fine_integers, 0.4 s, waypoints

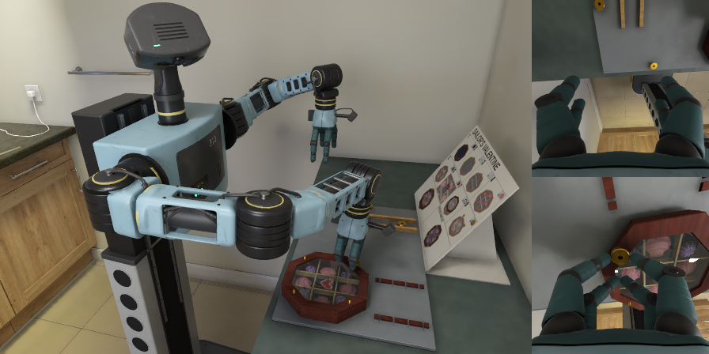R 449 73 67, -9 1 -100, -8 -100 0, 24, tips 18 -20 131, 19 20 131, -19 8 131, -19 -8 131. L 322 360 224, 0 0 -100, 0 -100 0, 106, tips 19 61 131, 19 -61 131, -19 -61 131, -19 61 131. Base. Camera 544 -682 662, -33 83 -44, 94 35 -4
44902,7273,6705,-31317,1319,1387,2366,1829,-1961,13115,1857,2025,13129,-1857,773,13113,-1857,-779,13116,32160,35965,22392,-31387,-52,55,10584,1884,6098,13134,1857,-6106,13096,-1857,-6120,13121,-1857,6106,13124,0,0,0

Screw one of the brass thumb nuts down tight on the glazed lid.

44900,7286,6705,-31317,1318,1389,0,1828,1322,11263,1857,-2557,9987,-1857,-3307,9519,-1857,3400,9522,32166,35974,22388,-31394,-53,42,10600,1890,6084,13133,1857,-6117,13092,-1857,-6138,13116,-1857,6066,13109,-11,-22,-5
